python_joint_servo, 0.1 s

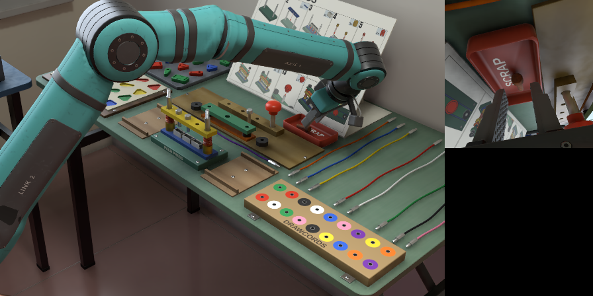R joints 14 35 75 34 81 -113, 944 -99 39, 0 56 -83, -100 -1 0, 28. Base. Camera -113 -1031 811, 55 65 -52, 77 -64 1
arm.servo_j([0.249, 0.610, 1.310, 0.585, 1.417, -1.979])
arm.gripper.move(0.028)
base.move(0.000, 0.000, 0.000)

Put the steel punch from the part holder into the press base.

arm.servo_j([0.252, 0.608, 1.304, 0.584, 1.426, -1.976])
